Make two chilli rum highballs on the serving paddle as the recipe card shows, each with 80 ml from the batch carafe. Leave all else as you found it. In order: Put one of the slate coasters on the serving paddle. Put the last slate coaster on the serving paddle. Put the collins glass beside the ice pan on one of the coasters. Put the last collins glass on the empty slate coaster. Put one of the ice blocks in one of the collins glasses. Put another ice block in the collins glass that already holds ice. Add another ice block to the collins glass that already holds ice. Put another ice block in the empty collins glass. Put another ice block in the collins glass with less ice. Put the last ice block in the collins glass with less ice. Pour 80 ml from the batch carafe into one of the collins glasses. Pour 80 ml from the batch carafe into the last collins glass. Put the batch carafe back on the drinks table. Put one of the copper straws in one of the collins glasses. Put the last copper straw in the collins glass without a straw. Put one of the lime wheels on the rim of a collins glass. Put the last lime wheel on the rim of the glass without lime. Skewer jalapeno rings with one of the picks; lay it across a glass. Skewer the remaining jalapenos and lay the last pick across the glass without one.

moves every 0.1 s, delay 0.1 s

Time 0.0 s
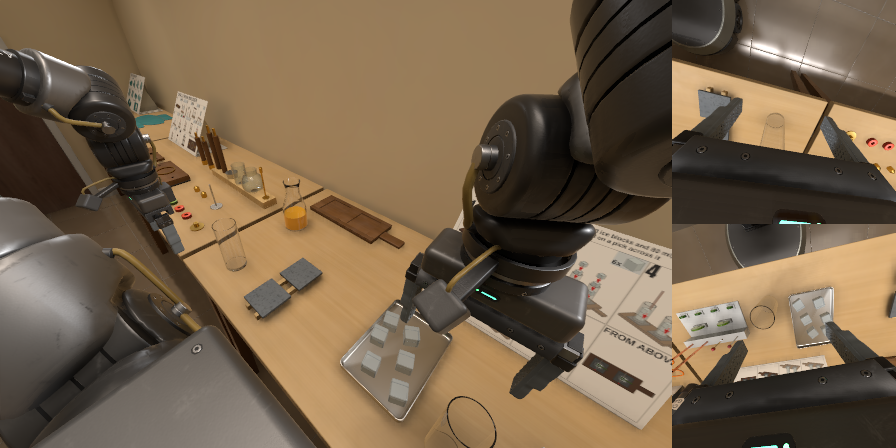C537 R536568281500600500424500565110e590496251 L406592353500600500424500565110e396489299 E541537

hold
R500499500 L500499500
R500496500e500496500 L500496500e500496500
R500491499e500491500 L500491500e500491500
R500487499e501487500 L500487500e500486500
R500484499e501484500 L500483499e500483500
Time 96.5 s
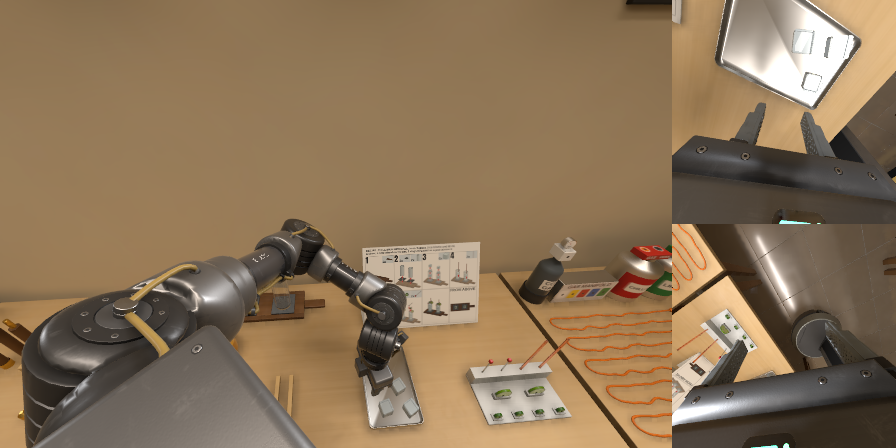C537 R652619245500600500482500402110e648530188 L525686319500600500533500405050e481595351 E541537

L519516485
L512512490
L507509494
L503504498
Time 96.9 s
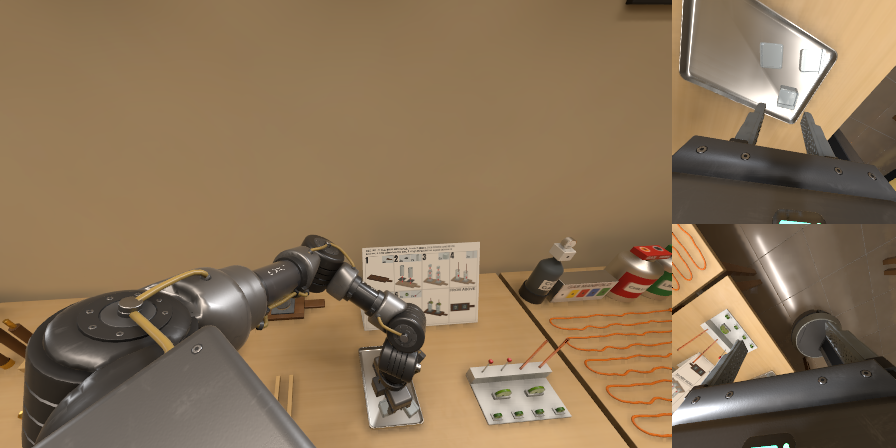C537 R652619245500600500482500402110e648530188 L536694311500600500533500405050e491601344 E541537

L501502499
hold
hold
hold
L500511501
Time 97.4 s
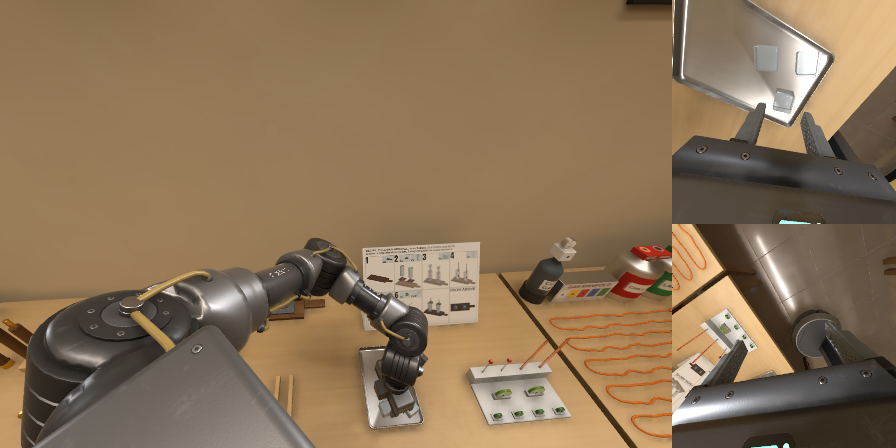C537 R652619245500600500482500402110e648530188 L537695310500600500533500405050e492601343 E541537

L501522501500501500500
L501526500
L501521500
L499512500
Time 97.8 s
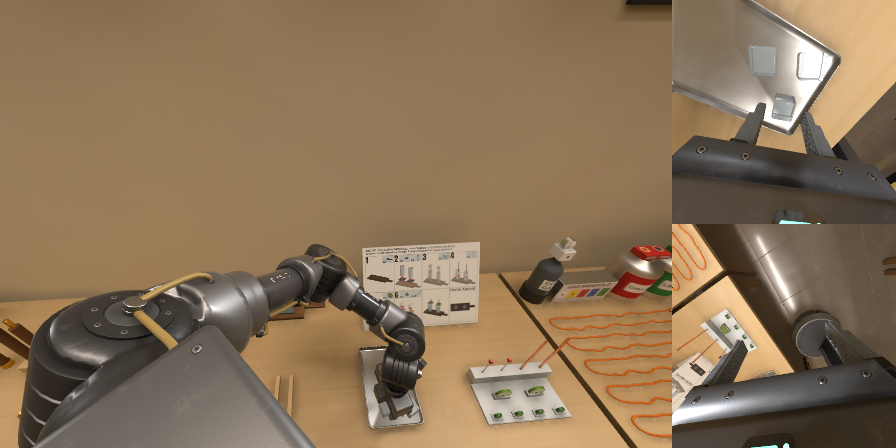C537 R652619245500600500482500402110e648530188 L537702311500600500532500405050e492605341 E541537

L500504500
L500500500
L500500500500500500476
hold
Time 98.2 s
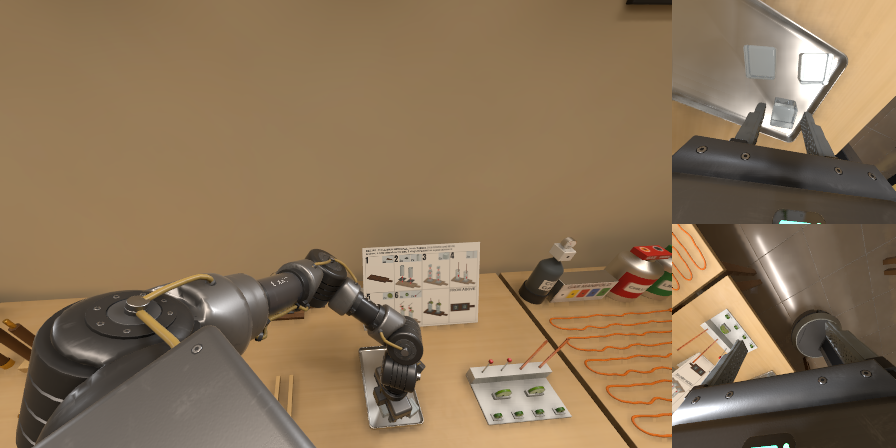C537 R652619245500600500482500402110e648530188 L537705311500600500532500405050e492607340 E541537

hold
hold
hold
hold
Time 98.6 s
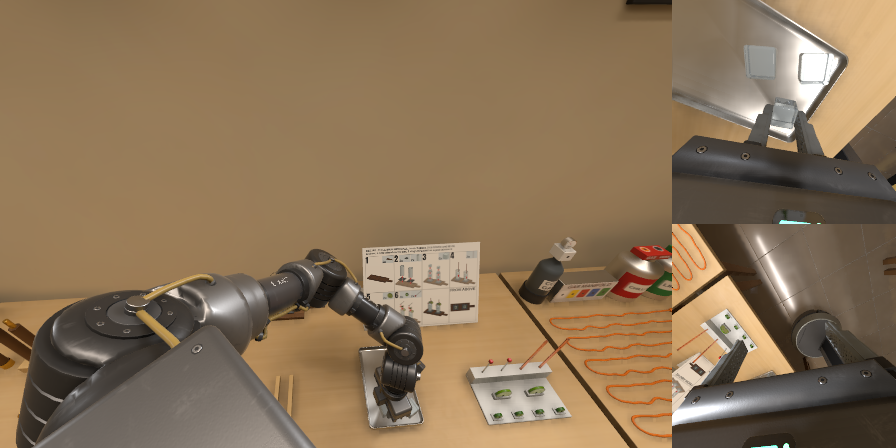C537 R652619245500600500482500402110e648530188 L537705311500600500532500405031e492607340 E541537

L499487500500500500493
L498475502500500500504
L490472511500501500500
L480478519500502500500
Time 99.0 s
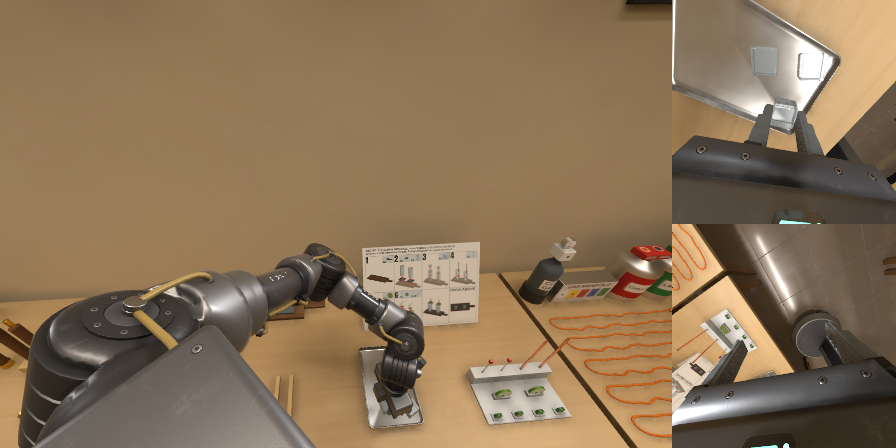C537 R652619245500600500482500402110e648530188 L537699311500600500532500405031e491604342 E541537

L471480528500503500500e470479524
L465480533500503500500
L462478536500503500500
L463478535500504500500
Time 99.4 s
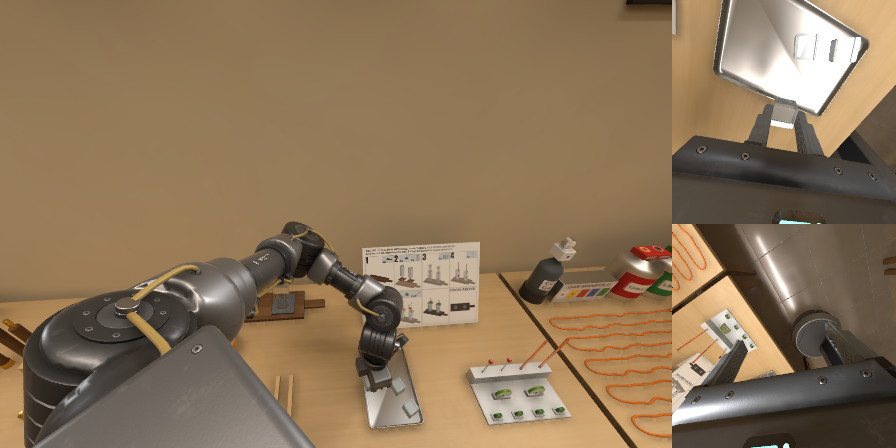C537 R652619245500600500482500402110e648530188 L524690323501600500528500404031e479596351 E541537

L462478535500504501500
L462478534500504501500
L463478534500504500500
L462477536500504500500
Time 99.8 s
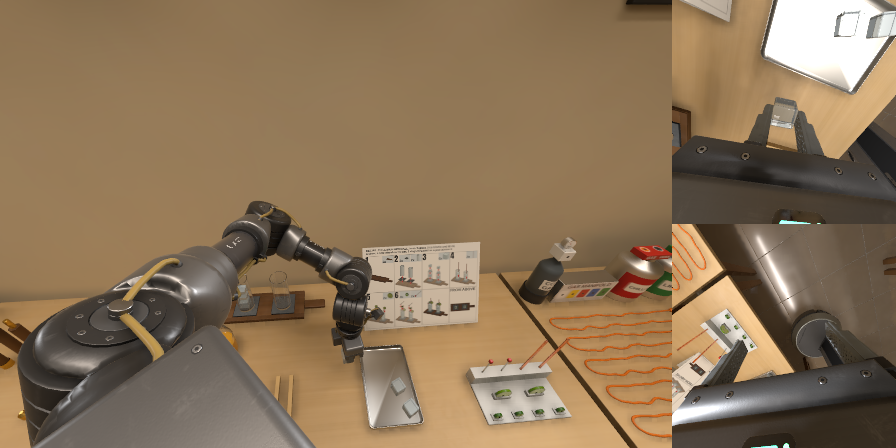C537 R652619245500600500482500402110e648530188 L510682335500600500523500403031e460586358 E541537

L462478536500504500500
L462479536500504500500
L462480535500504500500
L462479535500504501500e461475497
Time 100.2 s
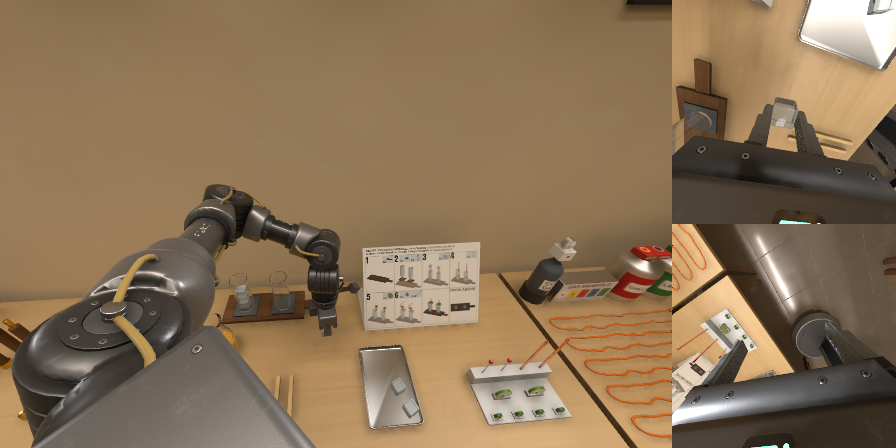C537 R652619245500600500482500402110e648530188 L493672352501600500516500401031e441576359 E541537

L463479535500504501500
L463480535500504500500
L462482537500503500500
L461483537500502500500
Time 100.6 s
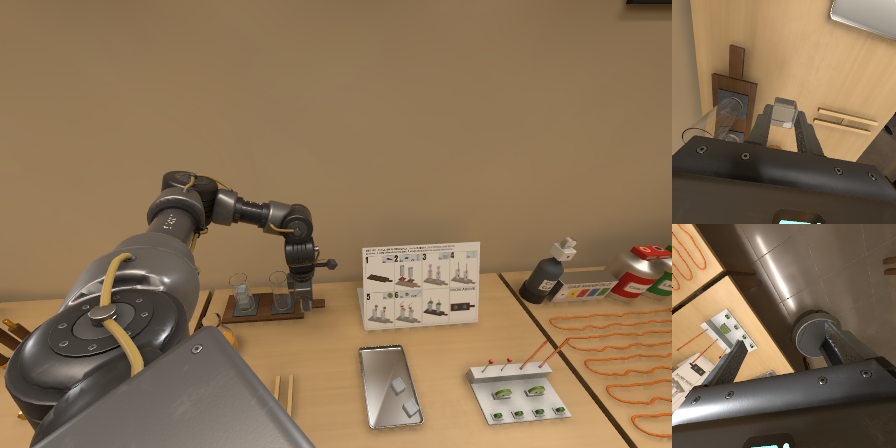C537 R652619245500600500482500402110e648530188 L476663366501600500510500401031e425567357 E541537

L462484538
L462485538
L466489535
L470494533
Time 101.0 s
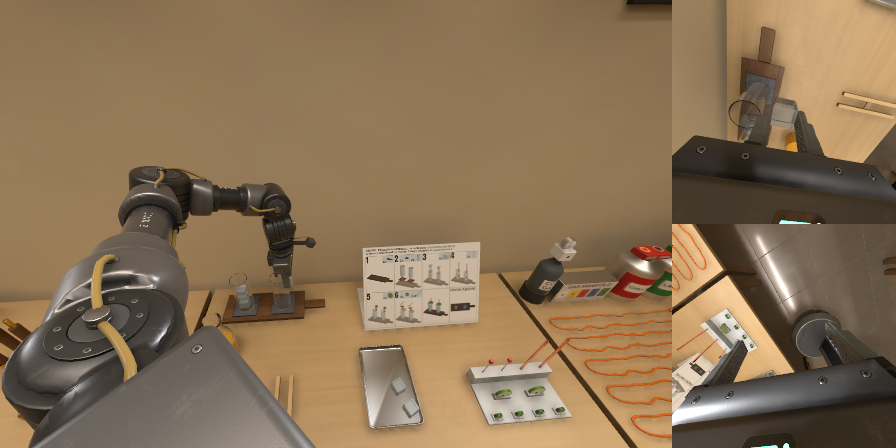C537 R652619245500600500482500402110e648530188 L461657381501600500509500400031e415563353 E541537

L476501529
L482506524
L489508516
L494506510
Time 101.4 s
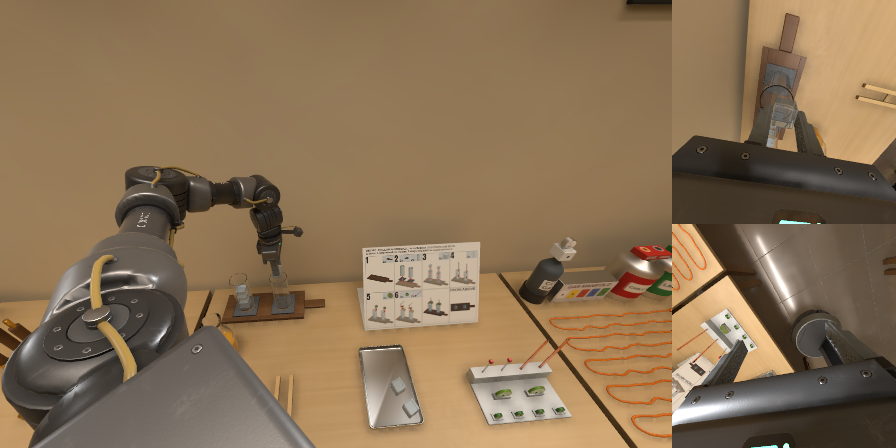C537 R652619245500600500482500402110e648530188 L452657392501600500509500400031e413562352 E541537

L497503505
hold
hold
hold
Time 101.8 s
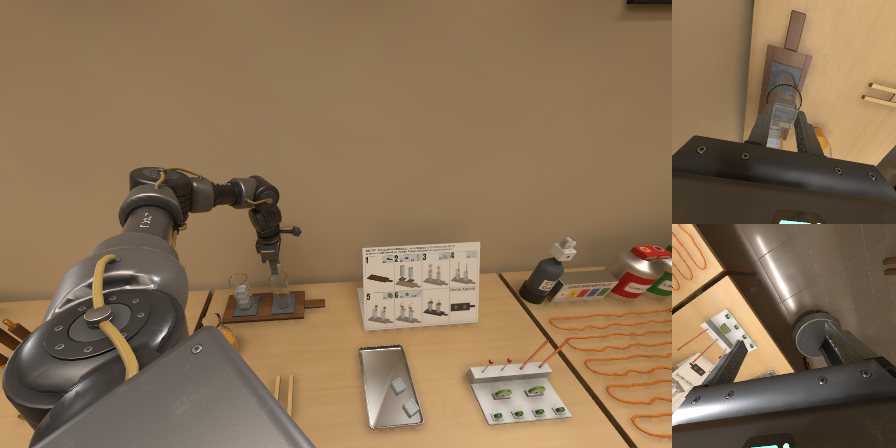C537 R652619245500600500482500402110e648530188 L450659394501600500509500400031e414563353 E541537

hold
L501508499
L501516497
L501520497
L500517499
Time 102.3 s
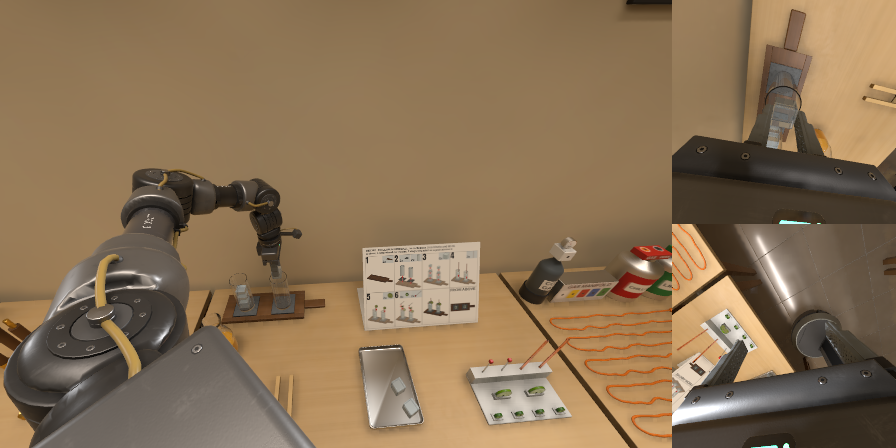C537 R652619245500600500482500402110e648530188 L450662394500600500509500400031e415564353 E541537

L500513500
L500509500e505502503
L500505500
L500501500500500500514
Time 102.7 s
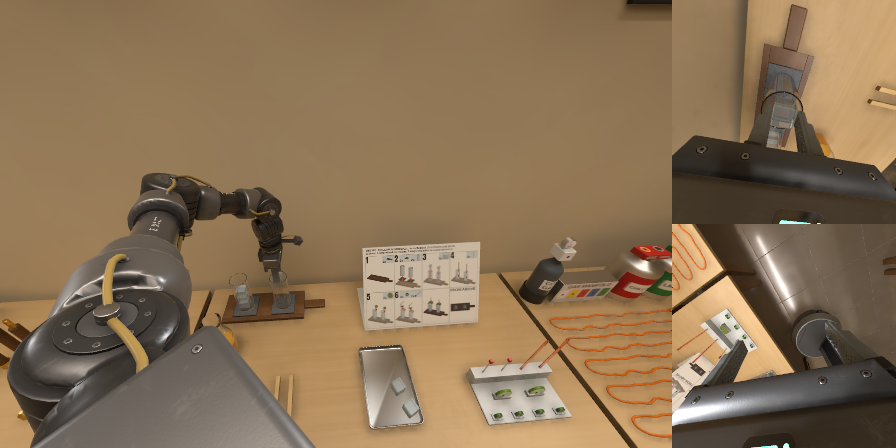C537 R652619245500600500482500402110e648530188 L450668394500600500509500400031e417567353 E541537

L500499500500500500511
hold
hold
hold
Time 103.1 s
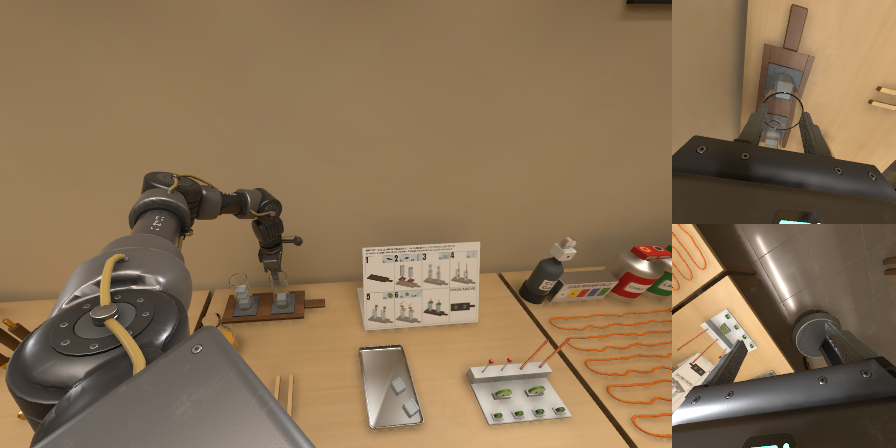C537 R652619245500600500482500402110e648530188 L450668394500600500509500400045e417566354 E541537

hold
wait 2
L501489499
L503480497500501500508
L512482491500502500500
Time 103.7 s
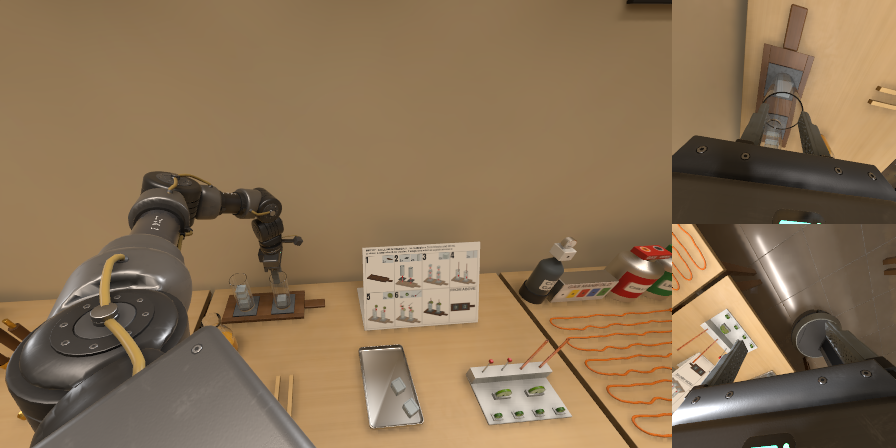C537 R652619245500600500482500402110e648530188 L450668394500600500509500400042e417566354 E541537

L523491484500504500500
L534499476500508500500
L541504472500513500500
L544507469500515500500
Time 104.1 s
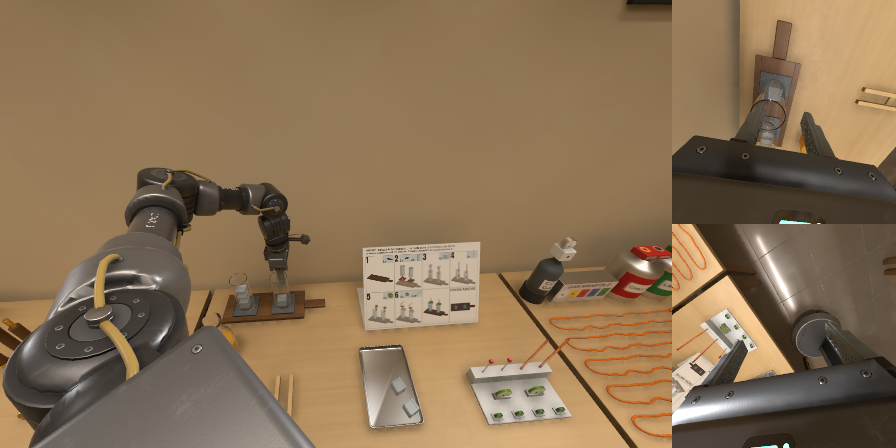C537 R652619245500600500482500402110e648530188 L459662388501600500503500400050e417564354 E541537

L545508468500515500500
L544509469500515500500e531506510
L544510469499515500500
L544510469499516500500
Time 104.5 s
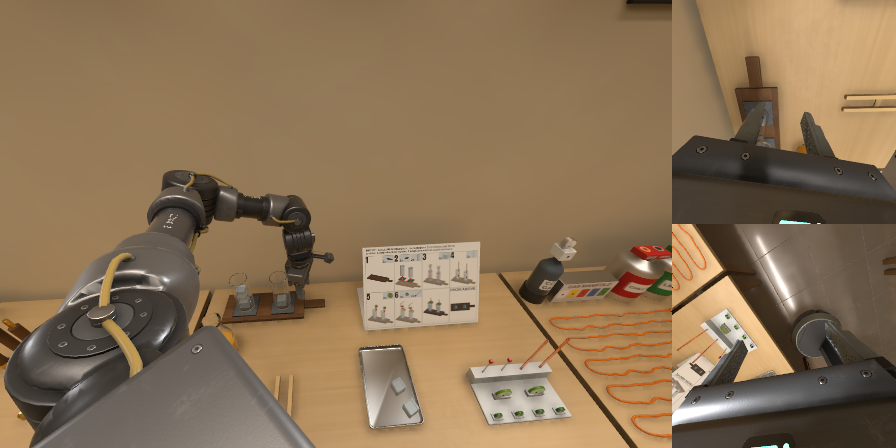C537 R652619245500600500482500402110e648530188 L475665377500600501484501401050e427567357 E541537

L543511469500516500500
L543512470500515500500
L543513469500515500500
L543513469500515500500
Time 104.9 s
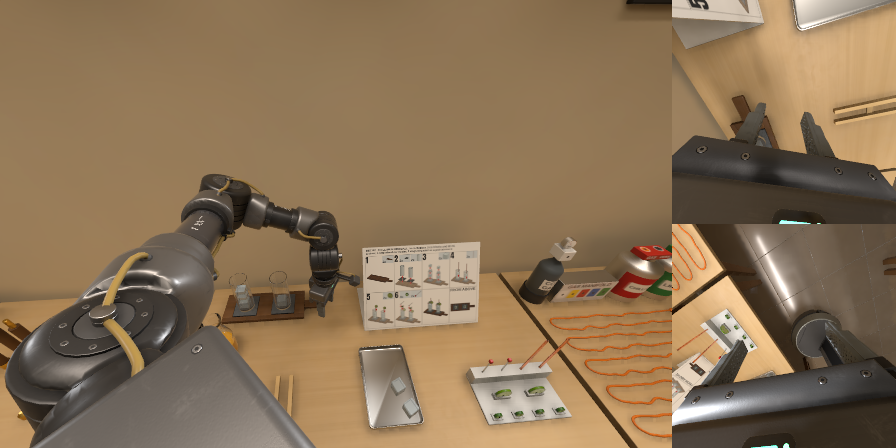C537 R652619245500600500482500402110e648530188 L496670363500600500460500408050e443572361 E541537

L543513469500515499500
L542514469500515500500
L542515468500515500500
L542515469500515500500
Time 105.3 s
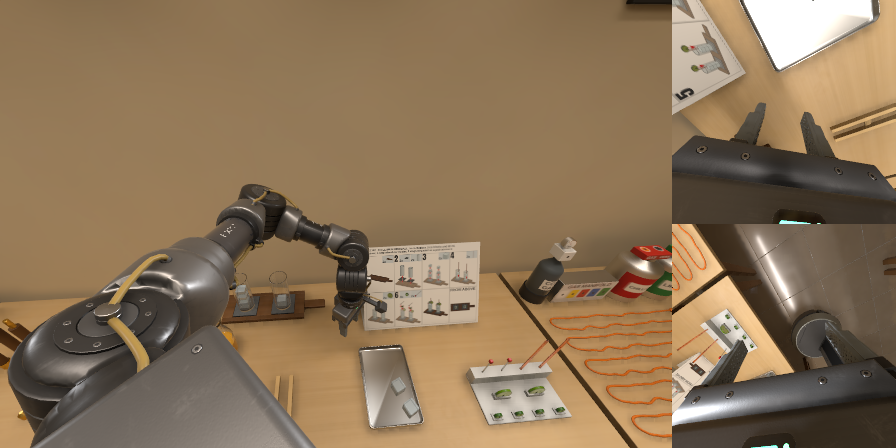C537 R652619245500600500482500402110e648530188 L511675352500600500443500418050e461578360 E541537

L541516469500515500500e548513487
L540517469500515500500e547511485
L539519469500515499500
L534520472500514499500
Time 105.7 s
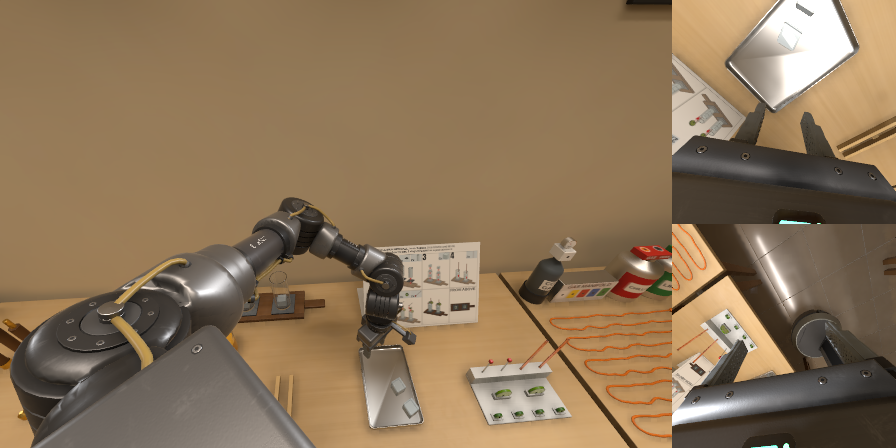C537 R652619245500600500482500402110e648530188 L531683338500600500425500434050e482584355 E541537

L529519475500512500500
L522518479500510500500
L517516483500509499500
L512512488500506499500
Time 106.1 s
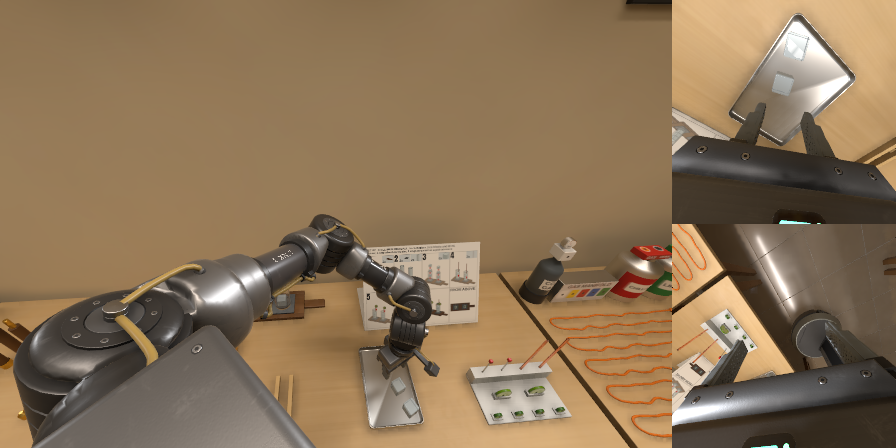C537 R652619245500600500482500402110e648530188 L543690328500600500415499447050e496590348 E541537

L507508493500504500500
hold
L500501499
hold
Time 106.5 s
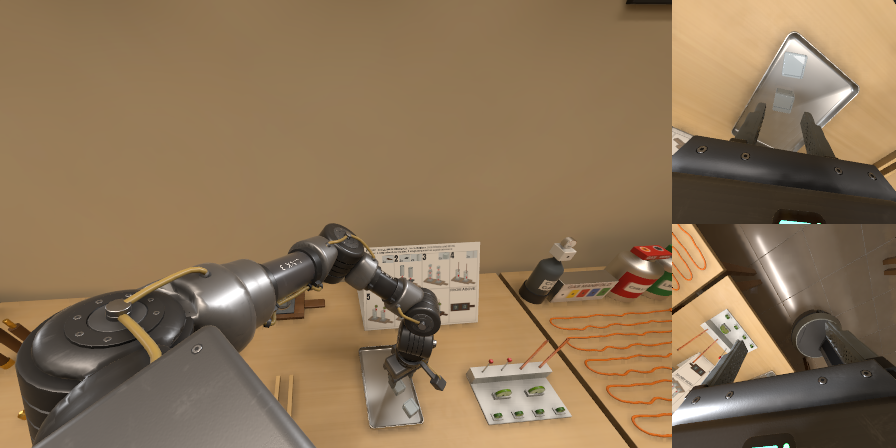C537 R652619245500600500482500402110e648530188 L548695324500600500411500454050e500592344 E541537

L500500500
hold
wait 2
L501511500
L501522500500499500500
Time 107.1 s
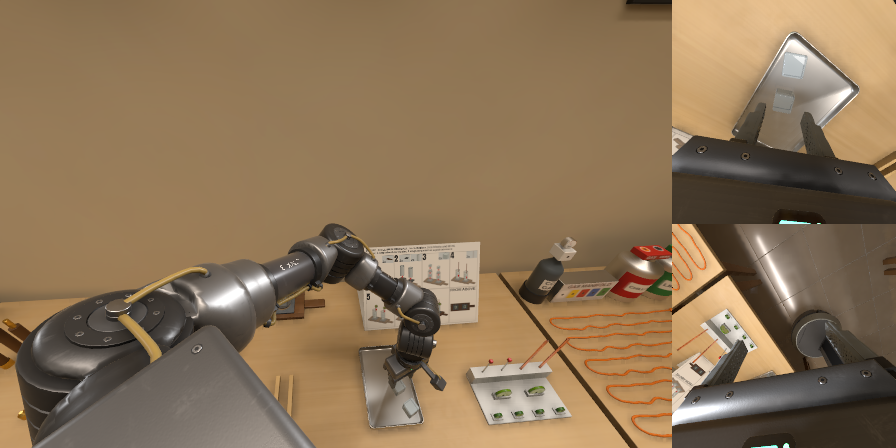C537 R652619245500600500482500402110e648530188 L548695324500600500411500454050e500592344 E541537

L500526500
L501521501
L500513500
hold
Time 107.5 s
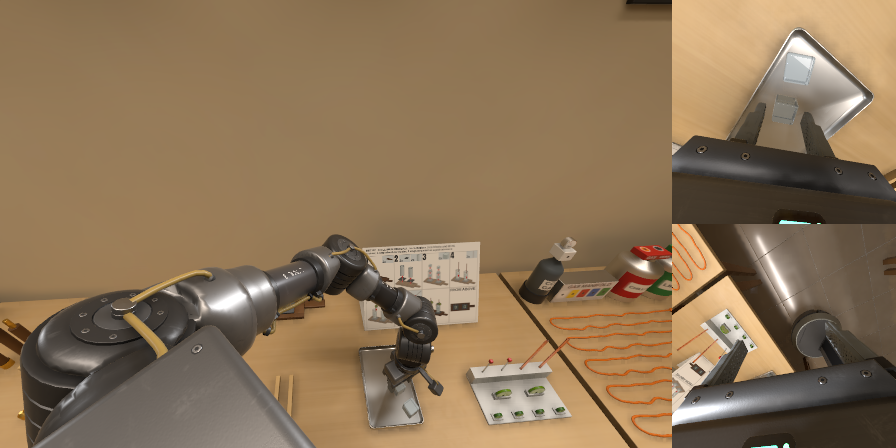C537 R652619245500600500482500402110e648530188 L548704324500600499411500454050e502598340 E541537

hold
L500500500501500500476
L500500500
L500500500500500500500
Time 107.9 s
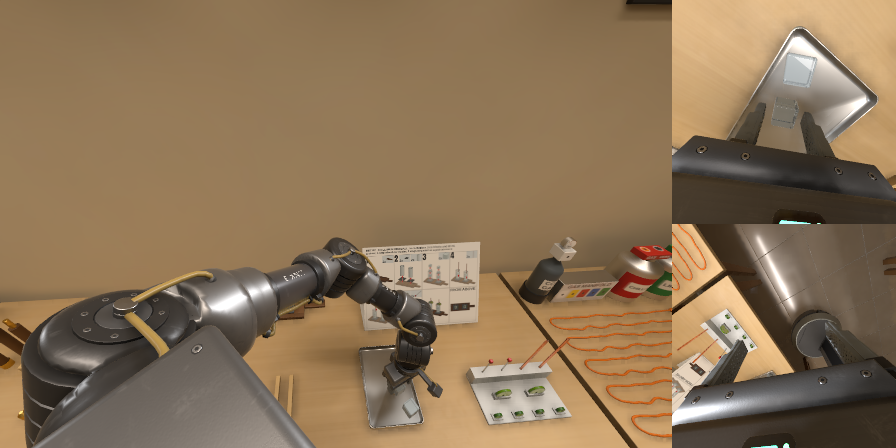C537 R652619245500600500482500402110e648530188 L548705324500600500411500454050e502598340 E541537

hold
hold
hold
hold
L500500500500500500493
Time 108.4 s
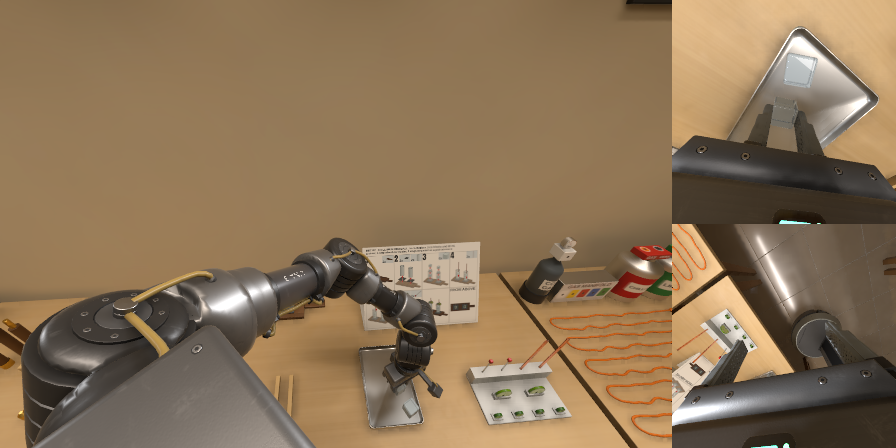C537 R652619245500600500482500402110e648530188 L548705324500600500411500454031e502598340 E541537

L500500500500500500504
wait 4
L499486500
L497473502500498500500
L488468510500494500500
L477472517500490500500
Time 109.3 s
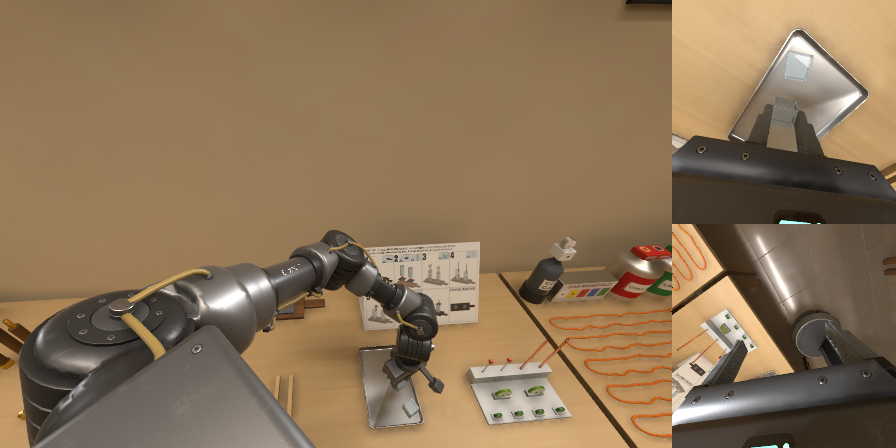C537 R652619245500600500482500402110e648530188 L547698325500600500412500452031e501595342 E541537

L468473524500486500500
L463475527499484500500
L460476530499484500500
L459476530500484500500
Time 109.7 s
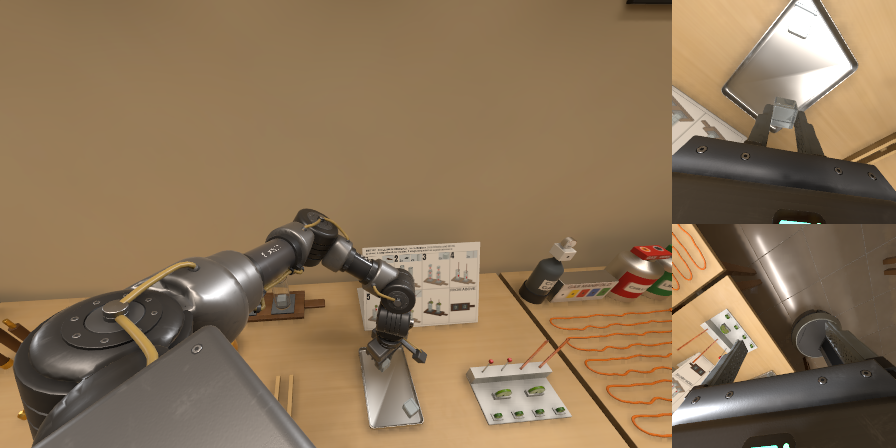C537 R652619245500600500482500402110e648530188 L536688333500600500422501438031e487588352 E541537

L459477529500484500500
L459478529500484501500
L459478530500484501500
L459478531500483500500
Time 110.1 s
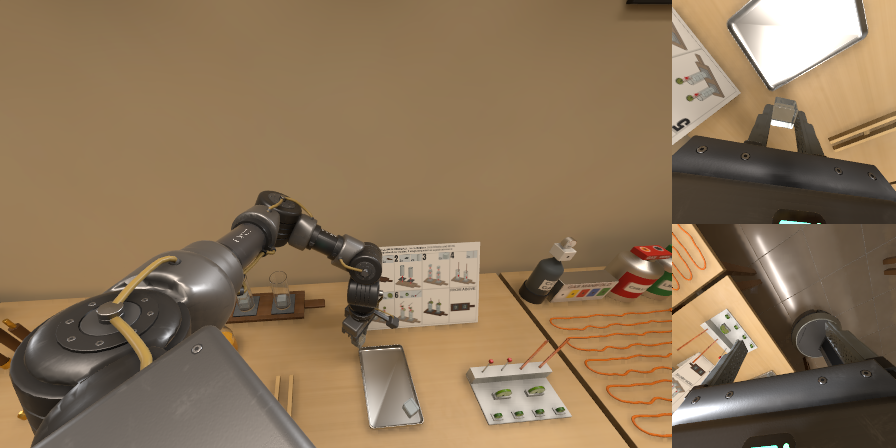C537 R652619245500600500482500402110e648530188 L519679345501600500438501421031e467581359 E541537

L459480530500484500500
L458480530500484500500
L457480531500484500500
L458481531500484500500
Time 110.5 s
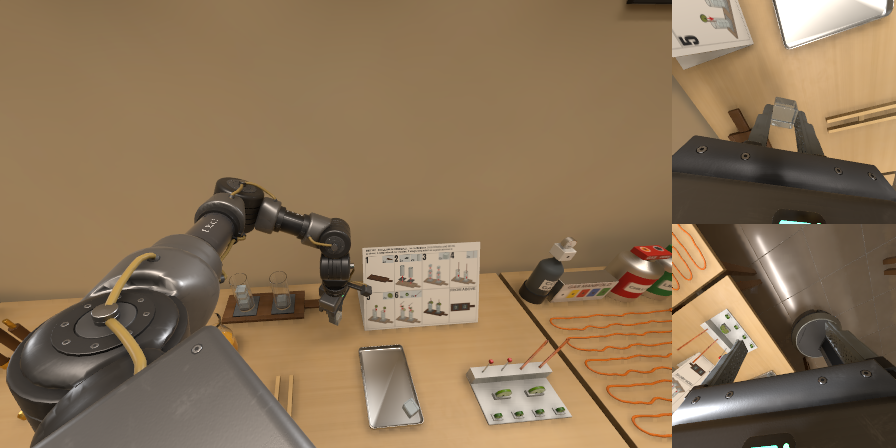C537 R652619245500600500482500402110e648530188 L499669359501600501462501408031e447573361 E541537

L459482531500484500500
L458483530499484500500
L457484531500483501500
L457484532500483501500e471486492
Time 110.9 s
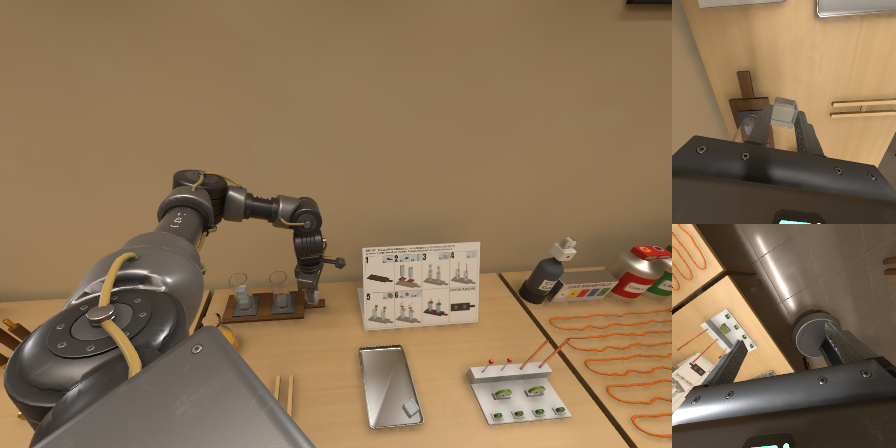C537 R652619245500600500482500402110e648530188 L481662372501600500484500401031e430567358 E541537

L457486532500485500500e474486492
L457488532500487500500
L460493529500491500500
L464496527501494500500
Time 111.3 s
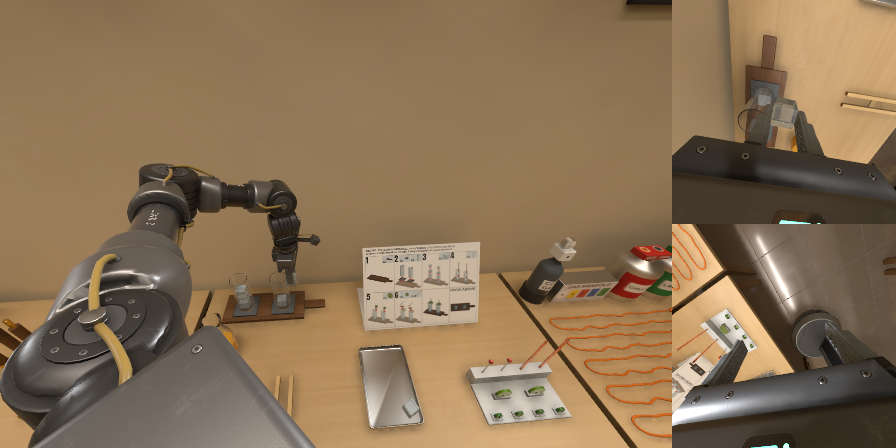C537 R652619245500600500482500402110e648530188 L463656385500600500505500400031e418562355 E541537

L471502523
L477507518500498501500
L485508512500499501500
L492506507
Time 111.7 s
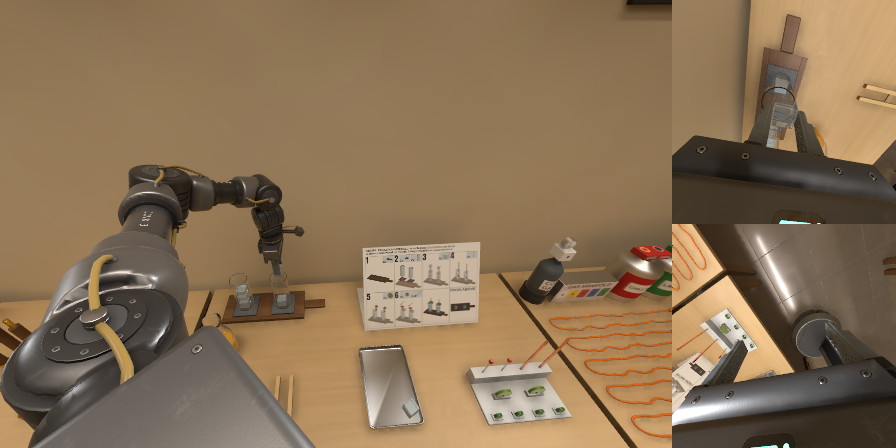C537 R652619245500600500482500402110e648530188 L451658393500600500509500400031e415562353 E541537

L496503503
hold
hold
hold
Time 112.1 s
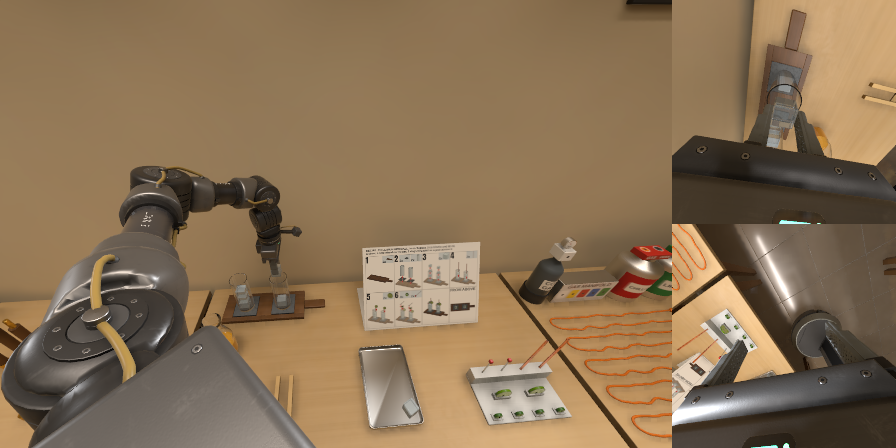C537 R652619245500600500482500402110e648530188 L450659394500600500509500400031e415563353 E541537

hold
L501509499
L501517498
L500519498
L500517499
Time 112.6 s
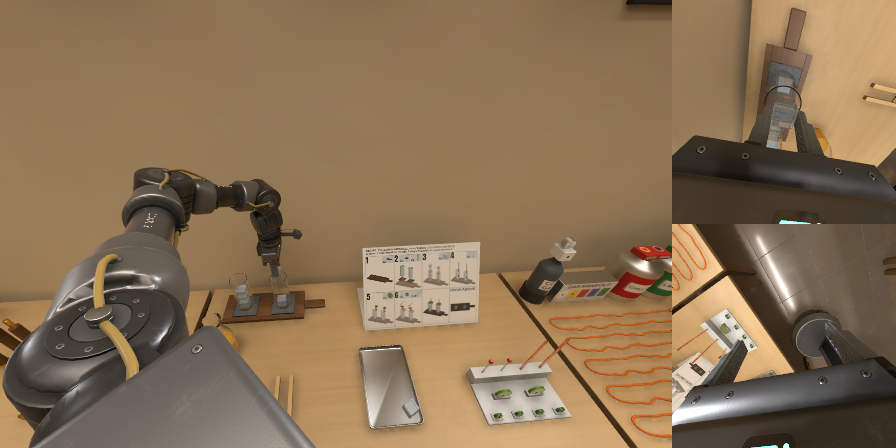C537 R652619245500600500482500402110e648530188 L450662394500600500509500400031e416564353 E541537

L500513500
L500509499
L500504500
L500502500500500500515
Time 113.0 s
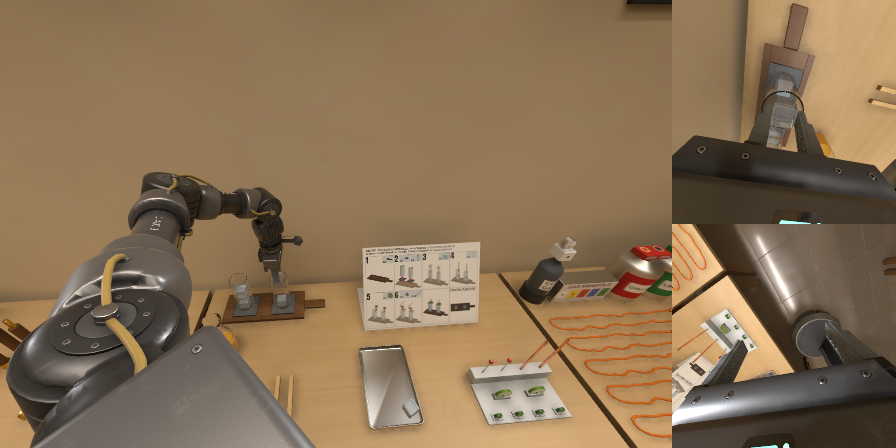C537 R652619245500600500482500402110e648530188 L450668394500600500509500400031e417567353 E541537

L499500500500500500511
hold
hold
hold
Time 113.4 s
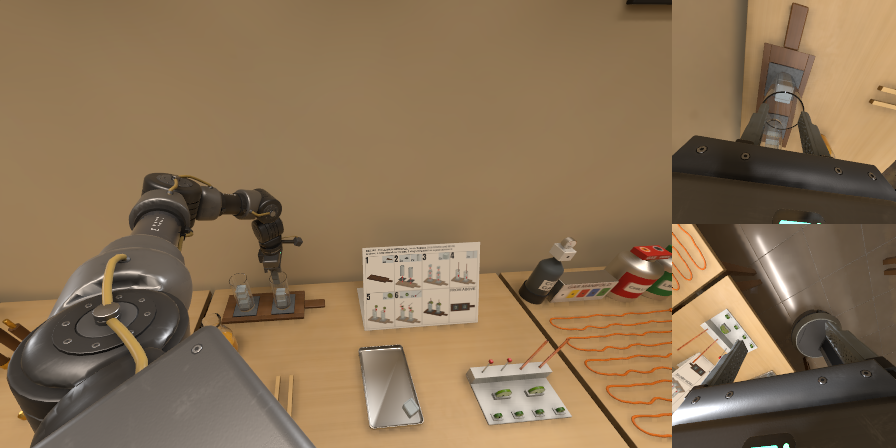C537 R652619245500600500482500402110e648530188 L450669394500600500509500400042e417567354 E541537

hold
L501489499
L503481497500500500508
L512483491
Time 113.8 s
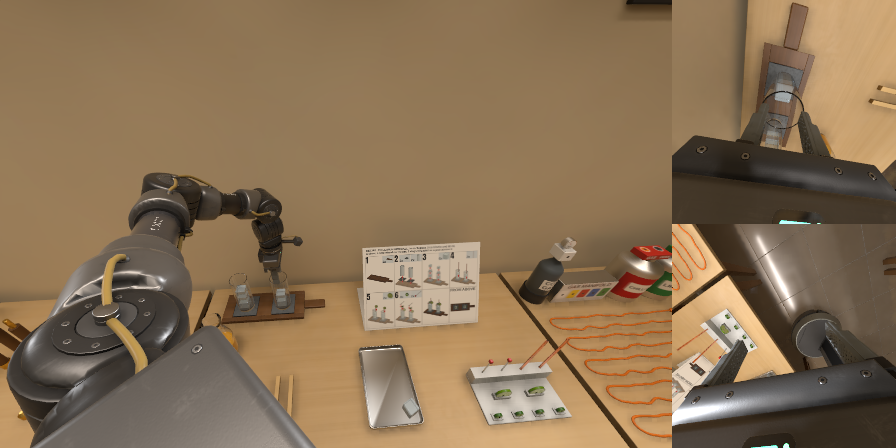C537 R652619245500600500482500402110e648530188 L450667394500600500509500400042e417566353 E541537

L522492483
L533498475
L540502470
L544505466500499500500
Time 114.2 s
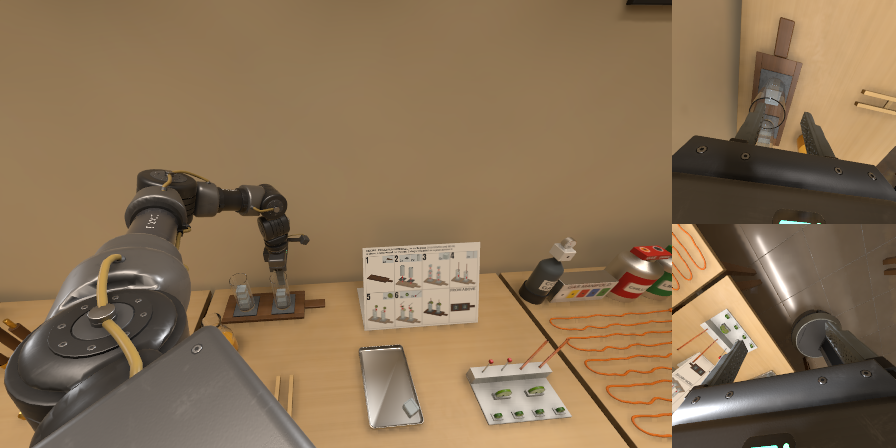C537 R652619245500600500482500402110e648530188 L458663388500600500509500400050e417565354 E541537

L542507466500497500500e522505508
L542507465500494500500
L543507465500492499500
L542509465499490500500
